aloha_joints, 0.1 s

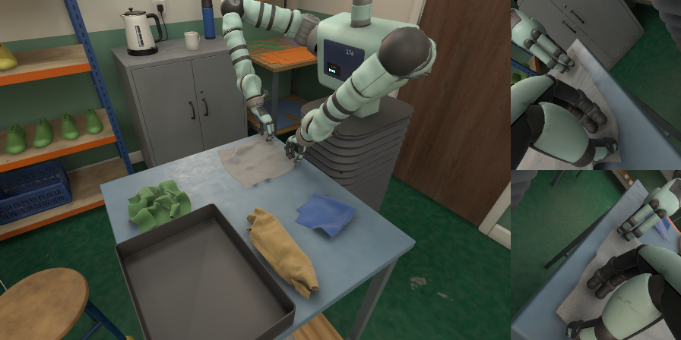R joints 114 53 -134 123 -14 1 93, 374 -90 14, 1 1 -100, 0 100 1, 38, tips 13 14 105, 18 65 106, 3 64 106. L joints 114 53 -134 123 -18 2 96, 372 94 14, 0 0 -100, 0 100 0, 16, tips 13 -28 104, 17 -57 105, 3 -57 105. Torso joints 202. Base. Camera 912 711 576, -42 -68 -60, -85 53 -1
[1.990, 0.932, -2.332, 2.138, -0.307, 0.038, 1.672, 0.20, 0.013, -0.028, 0.104, 0.017, -0.057, 0.105, 0.003, -0.057, 0.105, 1.994, 0.921, -2.330, 2.138, -0.246, 0.021, 1.625, 0.47, 0.013, 0.014, 0.105, 0.018, 0.065, 0.106, 0.003, 0.064, 0.106, 0.202, 0.000, 0.000, 0.000]

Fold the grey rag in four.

[2.035, 0.961, -2.346, 2.161, -0.305, 0.064, 1.668, 0.42, 0.013, -0.015, 0.104, 0.017, -0.064, 0.105, 0.003, -0.064, 0.105, 2.040, 0.938, -2.345, 2.155, -0.240, 0.045, 1.625, 0.49, 0.013, 0.013, 0.104, 0.018, 0.067, 0.106, 0.003, 0.065, 0.106, 0.202, 0.000, 0.000, 0.000]
